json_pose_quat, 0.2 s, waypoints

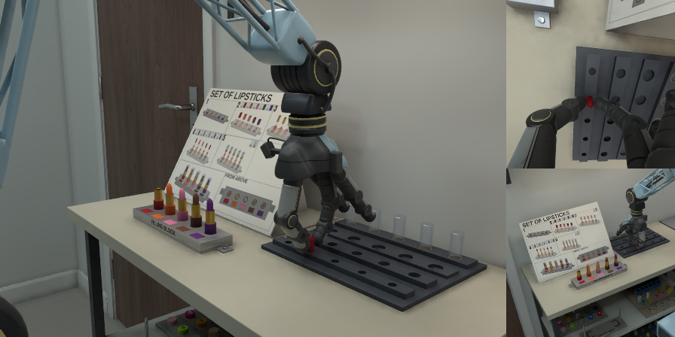R 602 -11 45, 7 0 -100, 100 -4 7, 13, tips 0 -20 176, 30 124 157, 0 16 178, -30 121 160. Camera -8 -517 327, 67 71 -21, 73 -69 0
{"arm": {"position": [0.602, -0.011, 0.045], "rotation": [0.027, 0.722, 0.691, 0.025], "gripper": 0.013, "thumb": [0.000, -0.020, 0.176], "index": [0.030, 0.124, 0.157], "middle": [0.000, 0.016, 0.178], "ring": [-0.030, 0.121, 0.160]}}

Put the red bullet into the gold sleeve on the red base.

{"arm": {"gripper": 0.004, "thumb": [0.000, -0.015, 0.176], "middle": [0.000, 0.011, 0.178], "ring": [-0.030, 0.124, 0.157]}}
